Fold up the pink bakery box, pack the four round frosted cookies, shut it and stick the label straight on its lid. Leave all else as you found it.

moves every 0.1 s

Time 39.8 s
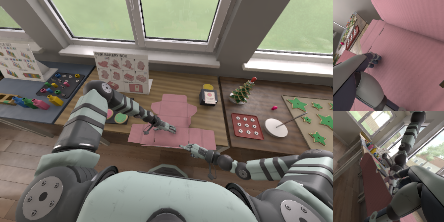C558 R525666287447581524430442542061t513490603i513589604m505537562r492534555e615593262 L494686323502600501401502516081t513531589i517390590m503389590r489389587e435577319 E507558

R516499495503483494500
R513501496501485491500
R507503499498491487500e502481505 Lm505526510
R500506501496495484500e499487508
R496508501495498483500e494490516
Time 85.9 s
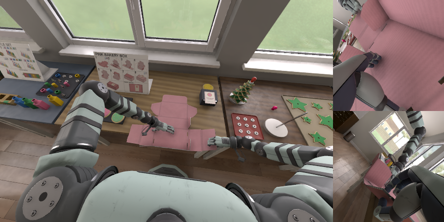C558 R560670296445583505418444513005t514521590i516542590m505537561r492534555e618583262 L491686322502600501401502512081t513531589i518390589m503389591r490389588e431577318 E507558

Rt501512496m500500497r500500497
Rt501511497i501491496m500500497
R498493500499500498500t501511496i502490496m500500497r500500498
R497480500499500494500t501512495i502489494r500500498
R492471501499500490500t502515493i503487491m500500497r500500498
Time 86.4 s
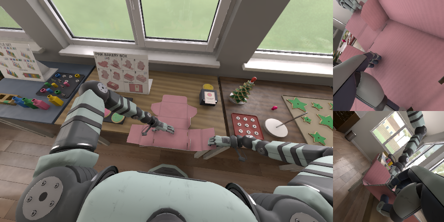C558 R559666296448585505416447513000t514527590i517540591m505537557r492534551e619578261 L491686322502600501401502513081t513531589i518390589m503389591r490389588e431577318 E507558

R486470502498500489500i503486488r500500498
R480472502498500489500
R476475502498500490500t503516491m500500498r500501498 Lm501509506
R473477502498500490500e496480505 Lt499500500m500510506
R471479503498500490500 Lm500511506
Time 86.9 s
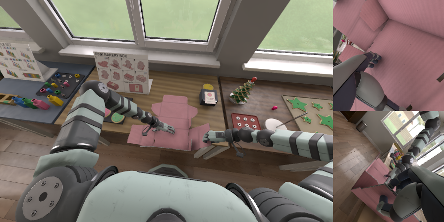C558 R548654297465594502407465514000t514526592i517538590m505537554r492535549e618563261 L492686322502600500401501513081t513531589i518390589m504387590r490389588e432577318 E507558

R475483503499500492500t502518489i503489490m500501499r500501498
R486489502500501496500
R501497500 Lt500499500i499500501m499512507
R516504498500500503500
R525508497501500505500 Li499501501
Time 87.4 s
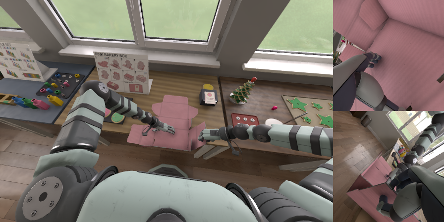C558 R545651297471596501405471515000t514526592i517537590m505538553r492536547e617561263 L492686322502600500401501513081t513531588i518389590m504387590r490389588e432577318 E507558

R529511496501500505500 Lm498513507
R524509497t501510494i501493495
R513503498500500501500t500501499i500498499 Lt501499501m499514507
Rt500499500i500499500 Lm499514508
Rt500499499i500500499 Lm499515508
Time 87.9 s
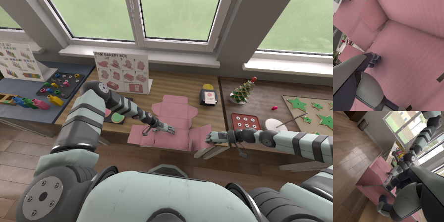C558 R553656296466594502407466514000t514525593i517539591m506538553r492536547e619564259 L492686322501600500401501513081t513531588i517390590m503387589r490389588e432577318 E507558

Rt500499499 Lt500499501
Rt500499499i500501500 Li501501500
Rt500495499i499504501 Lm500516508
R499500500t500493499i498511501m500499504r500499503 Lt500499502i501501501
Rt500494499i498515501r500499504 Li501501501
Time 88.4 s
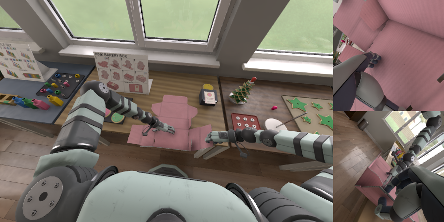C558 R554655296466594502407466514008t514520592i516543591m506537554r492536548e619563259 L492686322502600500401501513081t513531588i517390589m503388589r490389588e432577318 E507558

Rt499494499i498515500m500499507r500499504 Lm500517509
Ri499510500r500499504 Lt499499501
Rm500500505r500499504
R506495499500500499500t500500499 Lm500518509
R520484497499500497500r500499502
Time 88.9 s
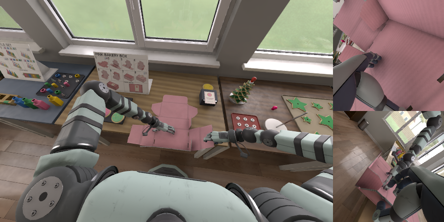C558 R555654296466594502407466514021t513514591i514559591m506536562r492534554e619563258 L492686322501600500401501513081t513531589i518390590m503388590r490389588e432577318 E507558

R524481497
R513488498 Lm500519509
R503497499500500499500t500501500
Rt500502500 Lm501519509
Rt501503500
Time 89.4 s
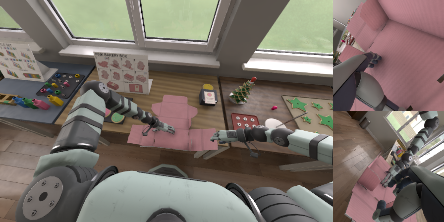C558 R561650295469595502406469515019t513516591i514559591m506536562r492534555e621559252 L492686322502600500401501513081t513531589i518390590m503388590r490389588e432577318 E507558

Lm501520509
Rt501503500
R499499500
Rt500502500 Lm500521509
hold
Lt499499501
Li501500500
Lm501522509
Rt500497504i499506503m500501504r500500501
Rt500484510i499521506m499509518r500499509 Li500500501
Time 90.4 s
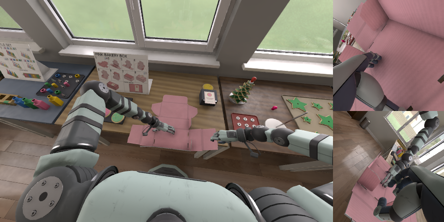C558 R561649295469595501406469515016t514519591i514560592m506537563r492534555e621559251 L492686322502600501401501513081t513531589i518390590m503388590r490389588e432577318 E507558

Rt500468510i501538503m498536534r498518534 Li499500500m501522510
Rt499456498i503541497m498562527r497556539
Rt498464489i503527493m500561510r498573522 Lm500523510
Rt497479488i503514493m499539496r500556501
Rt499492492i502506496m500518493r501526492
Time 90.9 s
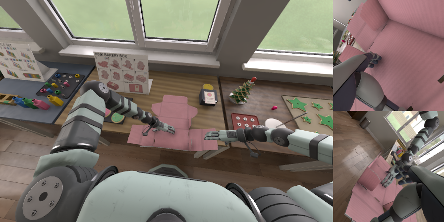C558 R561649295469595501406469515081t513471592i516607591m504602595r489599594e621559252 L492686322502600501401502513081t513531589i517390590m503388590r490389588e432577318 E507558

Rm500508496r500512493
R497500501500500499500r500507496 L492509498t498499501
R486501507500500494500 L492494498m501524509
R472503513500499488500 L491477499
R465503515499498485500 L489466503t501500500m501515505
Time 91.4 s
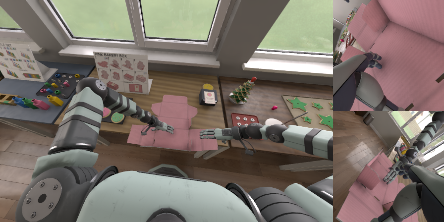C558 R558650297475597501404475514081t513469589i518610590m504610591r489611588e617556258 L490683321499600500401499513081t511531589i517390590m503404597r490389588e430572318 E507558

R464503515499498484500 L485462505m500489496
R464504515500499485500e470489546 L478466508m500480493
R464504514500499486500e466492544 L472473511500500500500m500482492
R461504508500499491500 L475485514500499495500m500490495
R456503502 L481495515501499490500
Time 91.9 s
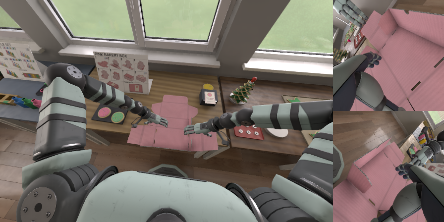C558 R538653305503600499401503511081t513469589i518610590m504610591r489611588e601551282 L479666327500600500401500512081t512531589i517390590m504391592r490389588e421558314 E507558

R454503498501500500500 L484500514501499488500
R455504497 L485501514501498487500
R456505497 L486501514501498487500
R457508497 L486501514502498487500
R467519494 L486501514502498487500
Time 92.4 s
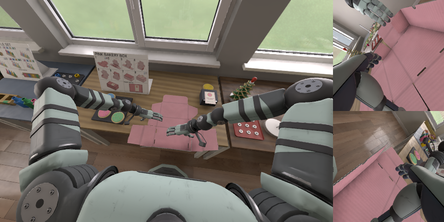C558 R516655304503600500401503511081t513469589i518610590m504610591r489611588e584554296 L473666334521598502403521510081t512531589i517390590m504390591r490389588e409568309 E507558

R479532490 L486501513501498487500
R490540489e488539511 L486500513501499488500
R497541488e494540506 L487500513502499488500e495515497
R500527491e497526502 L492500508501499492500e493521493
R501510496
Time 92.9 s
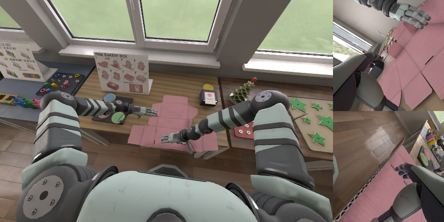C558 R507675299503600500401503511081t513469589i518610590m504610591r489611588e577572301 L466667342544590506410543508081t512531589i517390590m504390591r490389588e403580305 E507558

hold
hold
L501500499
hold
hold
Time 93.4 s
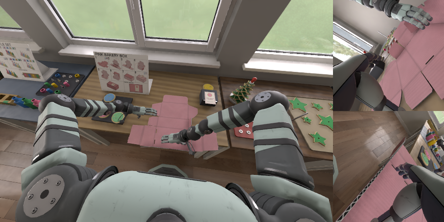C558 R507674299503600500401503511081t513469589i518610590m504610591r489611588e577572301 L465667342544590506410544507081t512531589i517390590m504390591r490389588e402581304 E507558

R502499499
hold
hold
hold
Li500500501
Lt501497504i499505505m499512505r500506504
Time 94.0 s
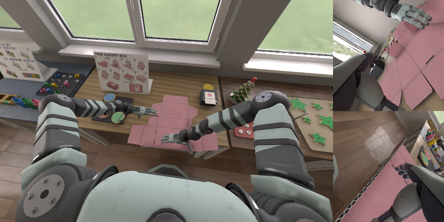C558 R508674299503600500401503511081t513469589i518610590m504610591r489611588e578572301 L465667342544590506410544507081t512531589i517390590m504390591r490389588e402581304 E507558

Lt503491508i497512510m499547503r499533510
Lt502485511i496514510m501566484r500567493
Lt500484510i496517509m502556470r502567468
Lm503529469r504541460
Lt499493503
